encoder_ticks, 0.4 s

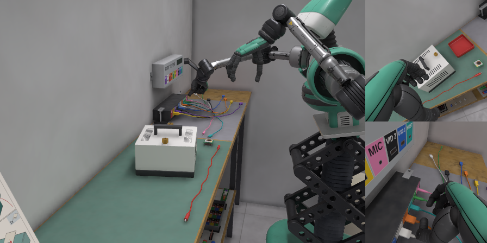R joints 101 38 -98 83 -131 98 -29, 654 -280 86, 46 -5 -89, -11 -99 0, 13, tips 18 28 106, 17 67 108, 6 44 74, -10 41 66, -21 39 59. L joints -31 85 87 131 94 -96 36, 373 332 308, 0 0 -100, -100 0 0, 61, tips 15 -9 125, 21 -85 126, 4 -85 125, -12 -86 122, -27 -87 110. Torso joints 189. Base. Camera 352 1554 538, 17 -94 -30, -98 -19 1
3198,2476,933,2996,558,3167,1719,13,18,28,106,17,67,108,6,44,74,-10,41,66,-21,39,59,1696,3012,3036,3540,3122,950,2458,61,15,-9,125,21,-85,126,4,-85,125,-12,-86,122,-27,-87,110,189,0,0,2048

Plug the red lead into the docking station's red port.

3205,2477,936,2997,562,3173,1713,13,18,27,106,17,67,108,6,43,74,-10,41,66,-21,39,59,1696,3012,3036,3540,3122,950,2458,61,15,-9,125,21,-84,126,4,-84,125,-12,-86,122,-27,-87,109,189,0,0,2048
